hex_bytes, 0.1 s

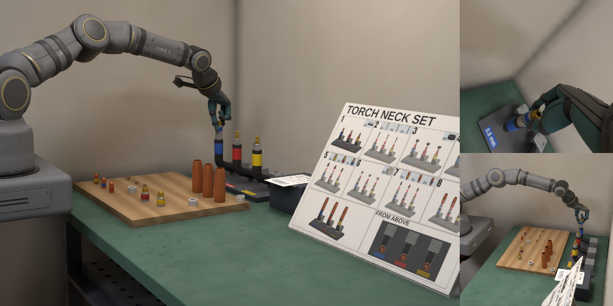R -27 236 1688, 0 100 0, 66 0 75, 6, tips 7 26 105, 17 50 106, 6 38 59. Base. Camera 396, 0 18 98, 100 -1 0

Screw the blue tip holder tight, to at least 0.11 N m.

800800800800800800FFF800800800800800800800800800800800800
